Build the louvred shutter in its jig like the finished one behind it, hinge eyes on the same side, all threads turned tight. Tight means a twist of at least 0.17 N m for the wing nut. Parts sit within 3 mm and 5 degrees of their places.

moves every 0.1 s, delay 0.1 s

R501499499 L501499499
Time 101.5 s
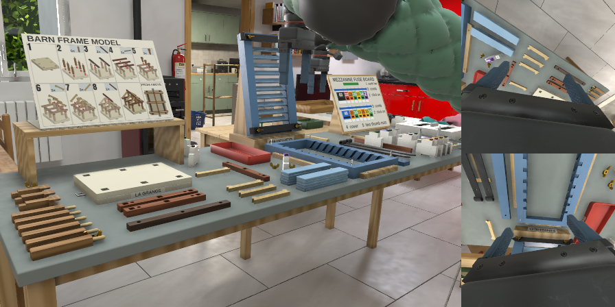C514 R584530645500600500444500417110e708491668 L540514501500600500444500417110e537480377

B498500495
B492500482
B485501465
B479502450
B475503439
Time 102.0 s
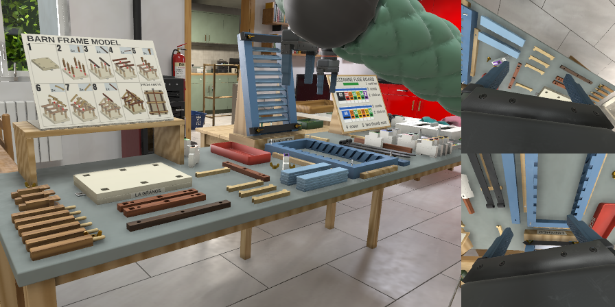C514 R604530651500600500437500423110e730491663 L546514512500600500437500423110e533480388

B472503433
B473502436
B476502441
R499499500 B481502453
B487501468
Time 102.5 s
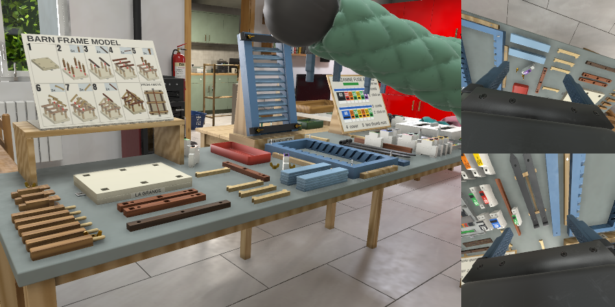C514 R654530658500600500422500438110e778491644 L568514535500600500421500438110e527480417

B494500485
L499499499
hold
hold
hold
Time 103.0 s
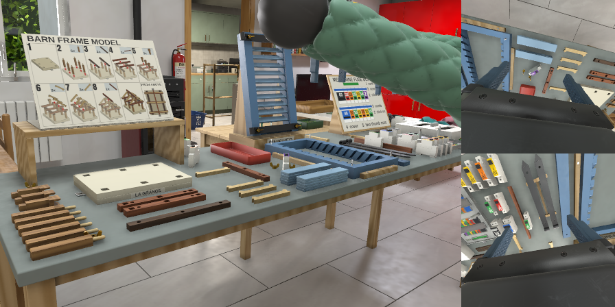C514 R659530659500600500420500440110e784491640 L570514538500600500420500440110e527480421

hold
hold
hold
R499500498500501501460 L500500499500501500460
R493502490501505504460 L499506498500506500460
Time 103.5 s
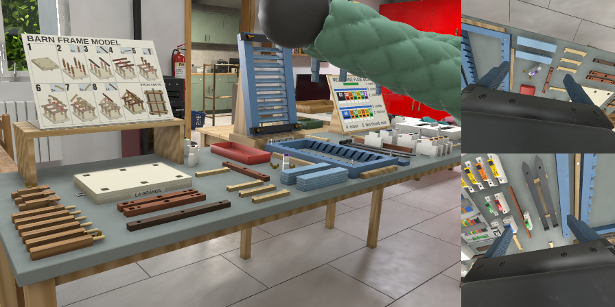C514 R659530658500600500420500441110e784491640 L570514538500600500420500441105e527480421

R486506481502510509460 L498514496500513500460
R476511470503516515460 L496524494500521500463
R469515462503521519460e503511502 L494531493500527500500
R466516457503523521460e501509502 L493533493500529500500
R465516457503524522472e497508503 L493534493501530500500
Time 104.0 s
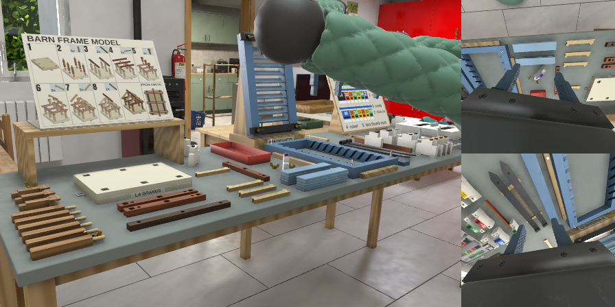C514 R646537643475596508408479466031e786495641 L567527535500600500403500475070e525489418

R466515458503523522500e491507504 L494533494501529500500
R466515458503524522500 L494534494500529500500
R467515459503524522500 L494533494500529500500e497517497
R467516459504523522500 L493533494500529500500e498514496
R468515459504523522500 L493533493500530500500
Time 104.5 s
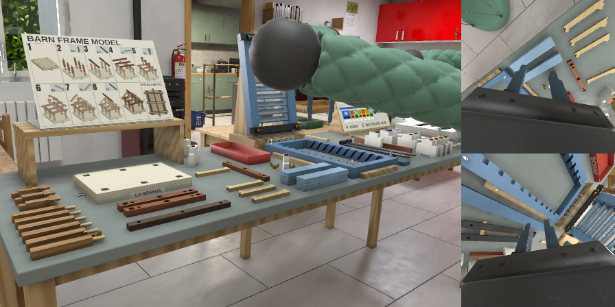C514 R631545623450582528415448500024e781497643 L564544532501600500403500523046e523497414

R469514460503523522500 L494532493500529501500
R470514460503524522500 L494533493500529500500
R471514461503524522500 L494533494500528500500
R471514460504524522500e411526504 L495537495501526500500e499514497
R473513461504523521500e408526497 L497539496501521500500
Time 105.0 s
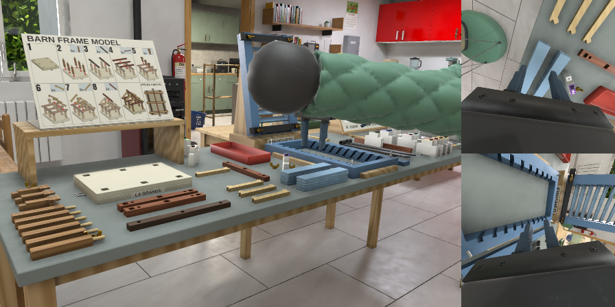C514 R614553602440558556447419527024e750506648 L560562529500600500428501569046e523506409

R479509468503518517500e425512493 L499532497500513501500
R487506478502513512500e446498491 L501523498500505501500
R495501490501507507500e471493493 L503510500
R500500496
hold
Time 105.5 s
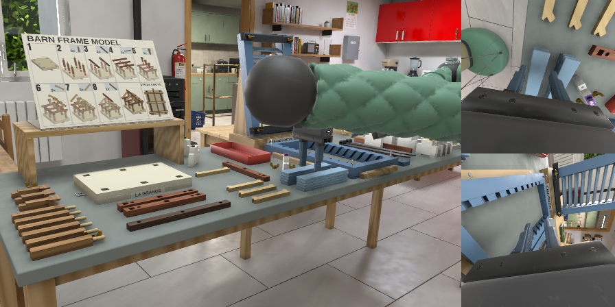C514 R606557590445542572474409534024e717509644 L559576528500600500440500580046e522511408

hold
hold
hold
R501498500
R502497500 L502497500
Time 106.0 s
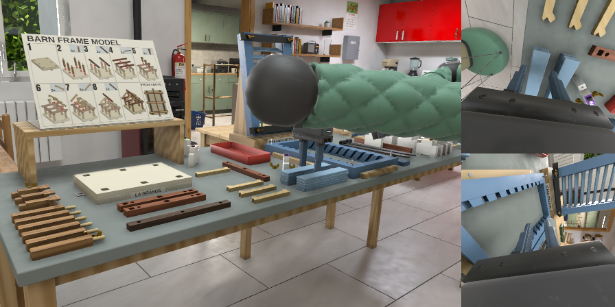C514 R606557590445542572474409534024e716509644 L559576528500600500439500579046e522511408

hold
hold
hold
hold
L501507500
L501515500
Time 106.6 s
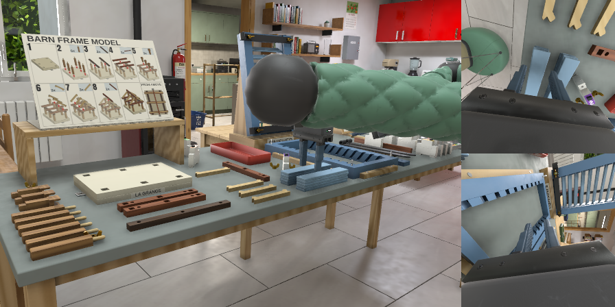C514 R606557590445542572474409534024e717509644 L559577528500600500439500579046e522511408

L502519500
L501517500
L501510500
R502498499
hold
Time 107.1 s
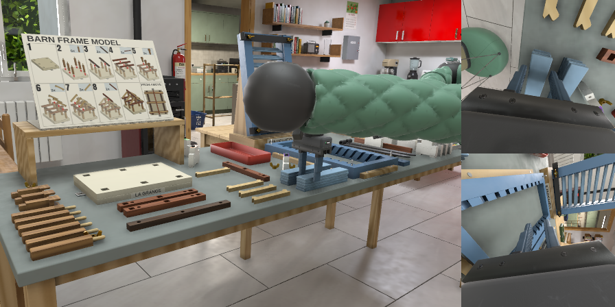C514 R606557590445542572474409534024e717509644 L559584528500600500439500579046e522513409

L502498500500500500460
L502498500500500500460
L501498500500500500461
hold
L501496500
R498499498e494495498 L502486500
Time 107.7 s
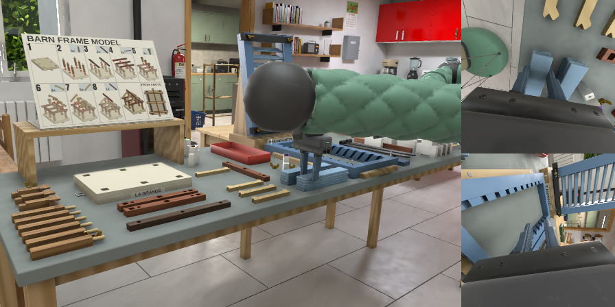C514 R606557590445542572474409534024e717509644 L559584528500600500439500579035e522513409

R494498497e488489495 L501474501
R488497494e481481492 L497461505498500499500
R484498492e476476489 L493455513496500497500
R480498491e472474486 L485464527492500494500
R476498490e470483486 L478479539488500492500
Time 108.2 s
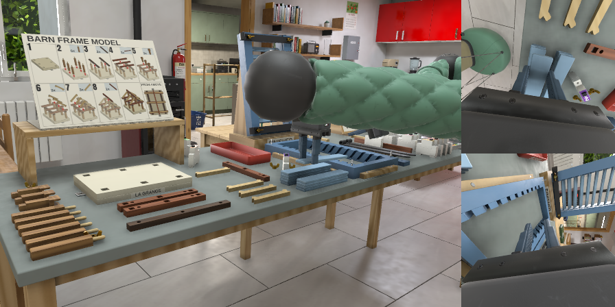C514 R601556587445542572474409533024e710500641 L557570531502600498439503579036e522508411

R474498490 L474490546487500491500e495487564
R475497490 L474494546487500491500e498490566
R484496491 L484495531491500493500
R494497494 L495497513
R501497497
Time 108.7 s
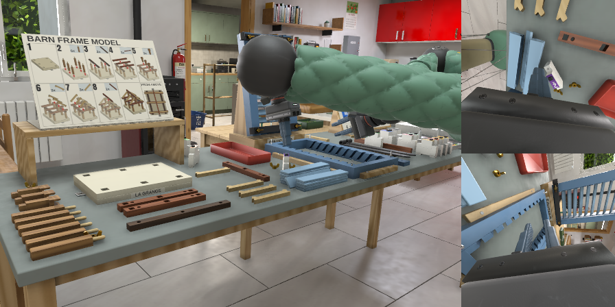C514 R588556582445543572474410534024e696495634 L544564552519595477442530576000e520502439

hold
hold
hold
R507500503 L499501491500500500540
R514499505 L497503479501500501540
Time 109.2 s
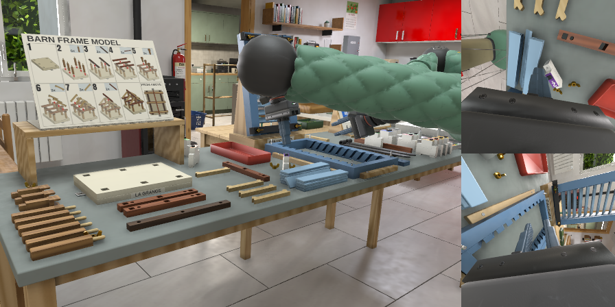C514 R589556582445542572474409534024e697496635 L545564552518596477442529576000e520502438

R523499508 L494506465501500501540
R528500510 L493510458501500502521
R531501512 L495520460501500502500e501514464
R530502513 L499528467501500501500e502513473
R524502511 L502528480
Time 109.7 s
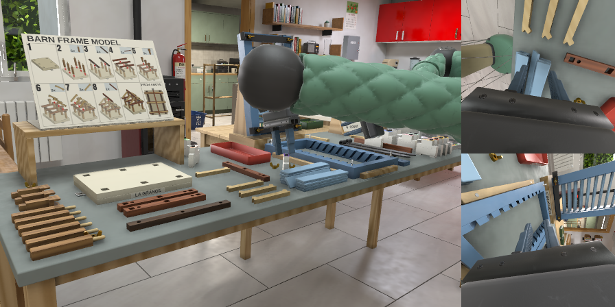C514 R601556587445542572474409533024e711496640 L542571534516596479441526577044e521508418

R517501507 L503522490
R508499503 L503511497
hold
hold
hold
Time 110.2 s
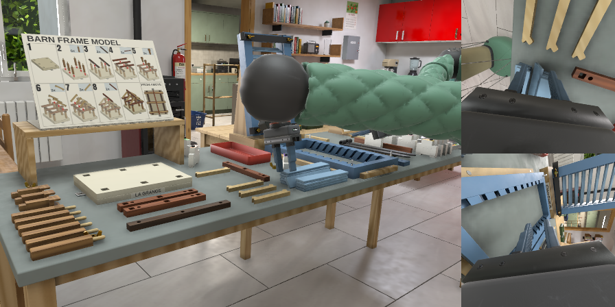C514 R607557590445542572474409534024e715496641 L542579530516596479441526577044e521511416

hold
hold
hold
L502498500
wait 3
L503505497
L504512495
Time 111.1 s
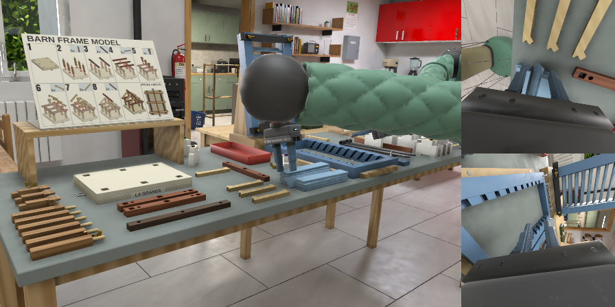C514 R607557590445542572474409534024e715496641 L543579530516596479441526577044e521511416

L505515493
L504513494
L503508497
hold
hold
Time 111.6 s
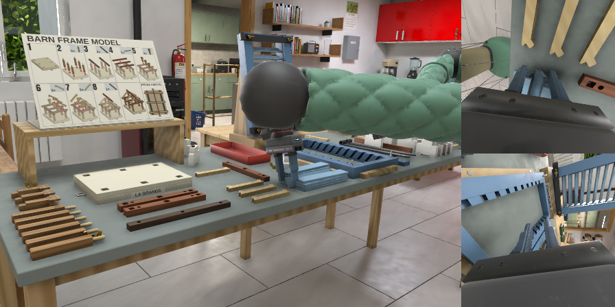C514 R607557590445542572474409534024e715496641 L544586527516596479441526577044e521513415

L502498499501500500460
L502498499501500500460
L501498499500500501460
L501498500500500501479
L501499500500500500500
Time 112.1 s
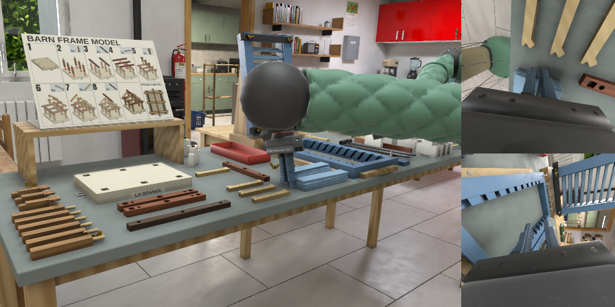C514 R607557590445542572474409534024e715496641 L544586527516597480441526577007e521513414

hold
hold
hold
L501498499
L496498495
L489498491
